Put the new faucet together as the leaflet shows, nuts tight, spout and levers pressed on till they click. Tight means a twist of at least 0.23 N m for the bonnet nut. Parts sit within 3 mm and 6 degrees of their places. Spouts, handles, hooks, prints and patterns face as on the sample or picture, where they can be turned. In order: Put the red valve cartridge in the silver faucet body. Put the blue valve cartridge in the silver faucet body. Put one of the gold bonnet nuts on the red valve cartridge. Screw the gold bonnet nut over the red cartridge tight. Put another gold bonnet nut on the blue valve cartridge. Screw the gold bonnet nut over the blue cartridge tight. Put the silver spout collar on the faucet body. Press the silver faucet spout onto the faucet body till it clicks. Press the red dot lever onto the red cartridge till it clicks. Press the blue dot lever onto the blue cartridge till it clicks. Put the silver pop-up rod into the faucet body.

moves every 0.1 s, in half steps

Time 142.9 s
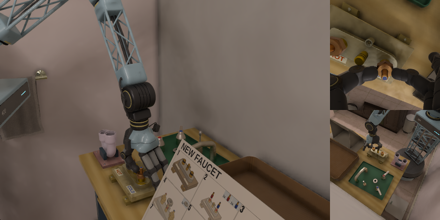C521 R479645469500600500579500439024t500475658i530595676m500522660r470600674e432481516

R500502500500494500500m500501500r500501499
R500502500500458500500t500499500
R500502500500420500500t500498500m500502500
R500500500500396500500t500497500m500502500r500501500e494480448
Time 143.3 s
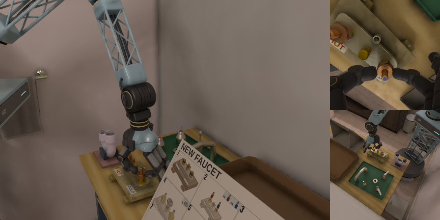C521 R479646469500600500596500473028t500473658i530595676m500524660r470601674e432479512

R500500500500390500500t500494500i500505497m500505500r500505498
R500500502500386500500i500517491m500505500r500513492
R500500500502386500500t500497500i500517491m500505500r500512492e493484440
R500498498502418500500i500516490m500501500r500510492
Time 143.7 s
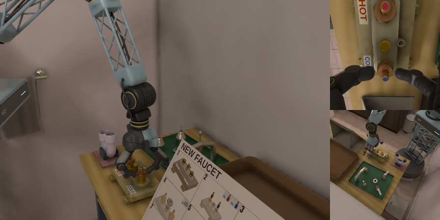C521 R479646469500600500586500550038t500469658i530611668m500530660r470613667e431476500

R500498500500462500500i500512491r500510492
Rt500501500i500510492r500510492
Ri500509493
Ri500506495r500504496
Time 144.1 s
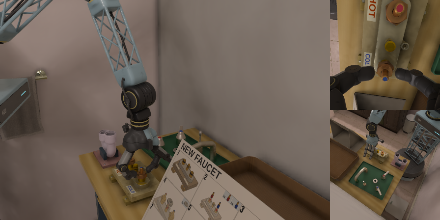C521 R479646469500600500582501557037t500469657i530622660m500529660r470623658e430475498

Rt500504500m500496500
Rt500505500m500495500r500501499
Rm500495500
Rm500495500
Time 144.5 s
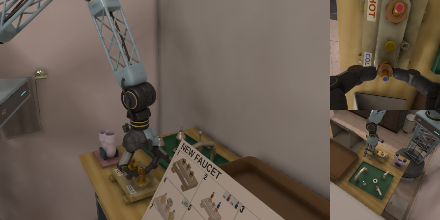C521 R479646469500600500582501557028t500473657i530625657m500525660r470621660e430475498

Rt500502500m500495500
Rt500502500m500500499
Rt500499500m500498499
Rt500504497i500497502m500490495r500499500
Rt500509495i500494505m500482491r500496504
Rt500511494i500492506m500479489r500492506
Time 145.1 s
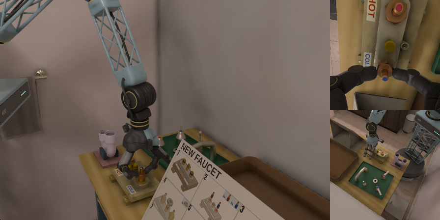C521 R479646469500600500582501557026t500474658i530621660m500523660r470619662e430475498

R498500498500510500500i500492506m500479489r500492506
R498500498500522500500t500512494i500492506m500478489r500492506
R498500500500530500500i500492505r500492505
R498500500500532500500t500512494i500492505r500493505
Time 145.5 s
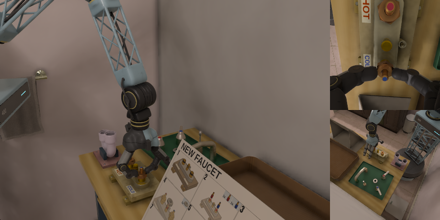C521 R479646470500600500589500546024t500474657i530612667m500522660r470610669e430476500

R498500498500532500500i500492505r500495503
R500500498500532500500i500492505r500495503
R500500498500532500500i500492505r500498501
R500500498500532500500i500491504r500498501
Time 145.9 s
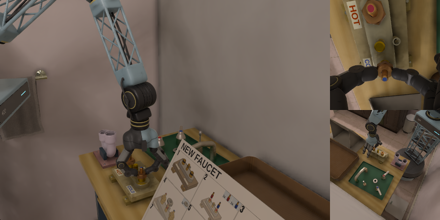C521 R479646470499600500597501525024t500475657i530603672m500522660r470604673e431476503

R498500498500534500500i500493504r500498501
R498500498500534500500
R498500498500528500500i500497501r500497501
R498500498500520500500e503504516
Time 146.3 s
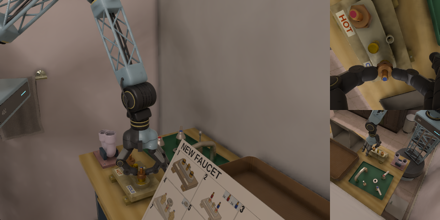C521 R479646470500600500600500504024t500475658i530596676m500522660r470602674e431477505

R500500500500496500500r500497501
Rr500496502
hold
Rr500496502
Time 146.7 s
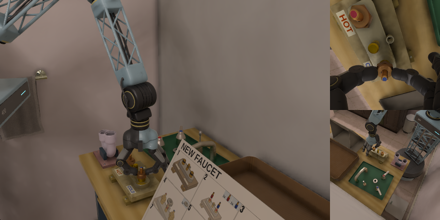C521 R479646470499600500600501507024t500475658i530594676m500522660r470597675e431477506

hold
Rt500508496m500485493r500499500
R500498498t500502499m500495498r500501500
Rt500499500m500501500r500502499
hold
R500494500t500498500
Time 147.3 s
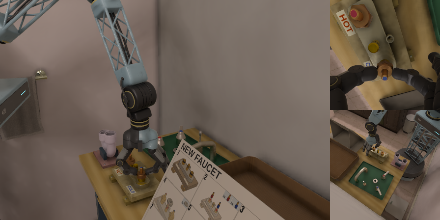C521 R479645469499600500600501506025t500474658i530594676m500523660r470597676e431477506

R500482500m500501500
R500466502t500496500i500504498m500504500r500504498
R504444511500496500500t500494500i500517491m500507500r500515491
R512432528500486500500i500520489r500519489
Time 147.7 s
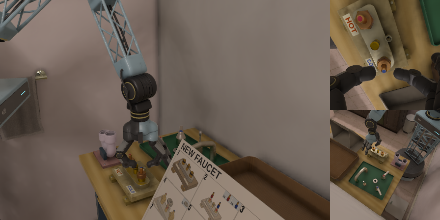C521 R480637471500600500600500508034t500470657i530604671m500527660r470605671e427473508

R528444560500466500500i500517490r500518488
R540466590500446500500i500515489r500514490
R548486601500434498500i500511492r500506495
R545494595502432498500i500508494r500509492
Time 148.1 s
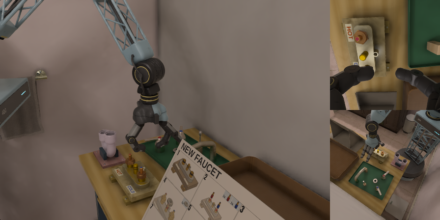C521 R488630488501600500589499545039t500468657i530623659m500530660r470620661e422469514

R541498588502434498500i500504497r500505496
R538500582502434498500r500504497
R538500580502434498500
R537500576502434500500e510514508
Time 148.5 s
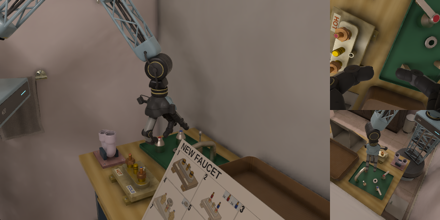C521 R496630506501600501558499581039t500467658i530625657m500530660r470624658e423470516

R537500576504434499500e512516508
R536502579504434499500
R535502577504434497500
R537506576502434498500
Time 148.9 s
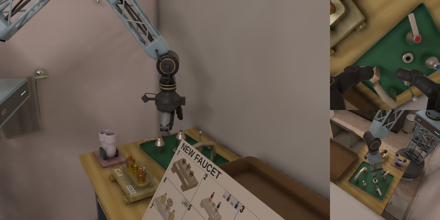C521 R503630520500600503520497598039t500467658i530625657m500530660r470624658e426474517

R538518578502434500500
R538534578502434500500
R534558569504434499500
R527578558504438499500
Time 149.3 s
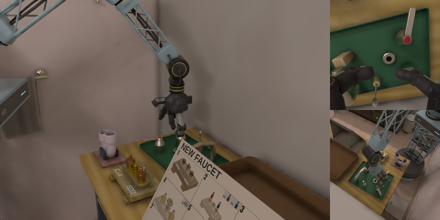C521 R510637535498600503472496596039t500467658i530625657m500530660r470624658e433483518

R517592537504448499500e549574503
R510588520502462500500e541566502
R503566506502480500500e528548499
R500542500e516528499
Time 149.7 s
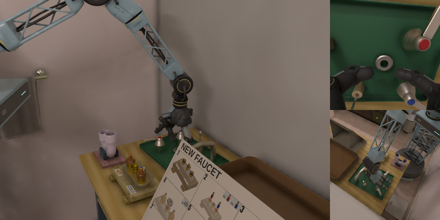C521 R513655541496600504445495583039t500467658i530625657m500530660r470624658e442497519

Re506510499
R500506500
hold
hold
R500510500
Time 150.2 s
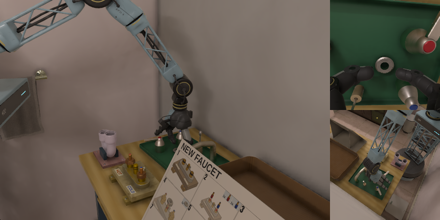C521 R513657541497600505446494584039t500467658i530625657m500530660r470624658e443499519

R498520500
R500528498
R500524498
R500514500
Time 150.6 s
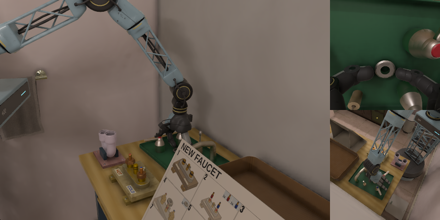C521 R513662541497600504446494584039t500467658i530625657m500530660r470624658e445502519

R500504500
hold
hold
Rt500502500m500498500
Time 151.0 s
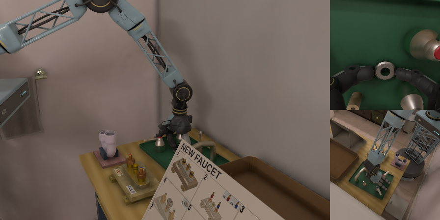C521 R513662541497600505446494584039t500467658i530625657m500530660r470624658e445502519

Rt500506500m500495500
Rm500495500
Rm500495500
Rt500499500m500498499
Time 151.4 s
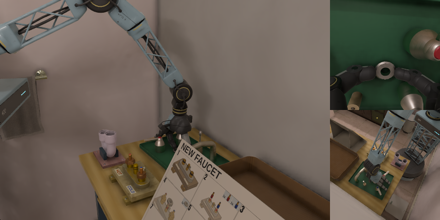C521 R513662541497600505446494584032t500471658i530625657m500527661r470624658e445502519

Rt500500499i500499501m500495497r500499500
Rt500502498i500495504m500492496r500496503
Rt500504498i500491508m500492497r500492506
Rr500493506
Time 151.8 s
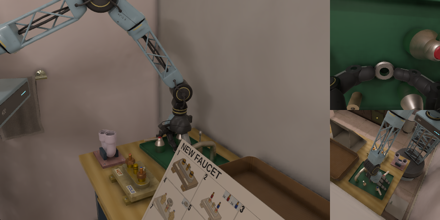C521 R513662541497600504446495584032t500470658i530619662m500526660r470613666e445502519

Rt500505498i500492506m500492497r500495504
Ri500492506r500497502
Ri500492506
Ri500492505r500498501
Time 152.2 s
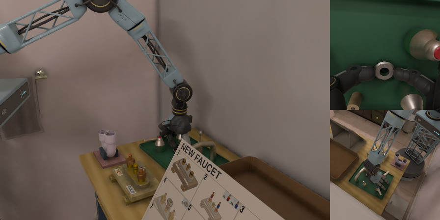C521 R513662541497600504446495584032t500470658i530610669m500526660r470609670e445502519

R500498500i500496503r500497502
R500488500
R500474500t500506498i500498501r500496502
R500452498500504498500i500501500r500498501
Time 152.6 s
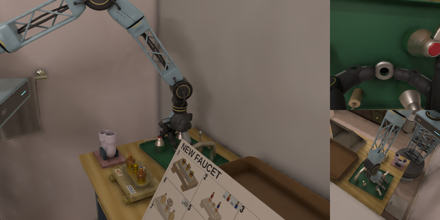C521 R513659541497600505446495584032t500470658i530604673m500526660r470605672e444500519

R497430494500508500500
R489406486498516500500r500497502
R481396473498526500500
R467402453498532500500
